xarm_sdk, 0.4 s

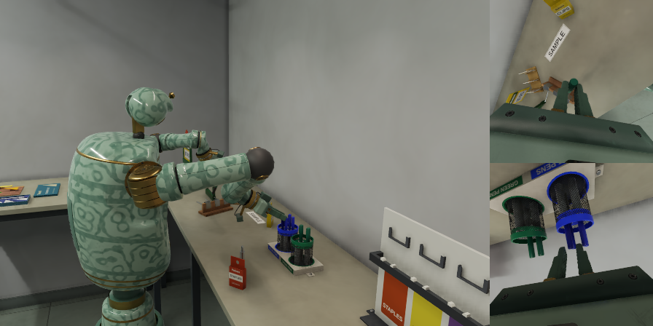R 557 -79 1005, 85 -13 -51, 15 99 0, 19. L 420 297 1054, 41 12 -90, -81 -40 -42, 13. Base. Camera -71 -1351 1540, 34 91 -23, 94 -35 1
right.set_servo_cartesian([557.1, -78.7, 1004.7, -179.8, 59.1, 171.6])
right.set_gripper_position(148)
left.set_servo_cartesian([420.4, 296.8, 1053.6, -155.0, -4.0, -65.6])
left.set_gripper_position(99)
base.move(0.0, 0.0, 0.0)

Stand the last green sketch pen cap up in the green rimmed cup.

right.set_servo_cartesian([546.9, -134.5, 1058.5, -179.3, 53.1, 172.0])
left.set_servo_cartesian([430.4, 216.5, 1091.8, -155.9, -11.8, -62.6])
left.set_gripper_position(70)
